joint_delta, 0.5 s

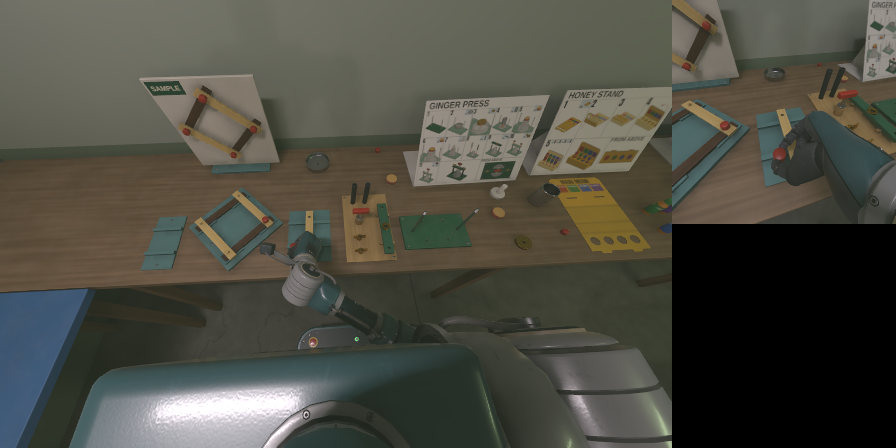R joints -1 10 -57 114 -33 -76 103, 382 104 93, 29 48 -83, 84 -54 -2, 9, tips 16 30 124, 15 62 125, 6 44 67, -10 41 60, -22 40 54. Torso joints 824. Base. Head -4 62. Camera 115 -6 727, 47 -3 -88, -6 -100 0

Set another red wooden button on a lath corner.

R599372424340547538471491t501507498i501493498m500500499r500501499l501501499
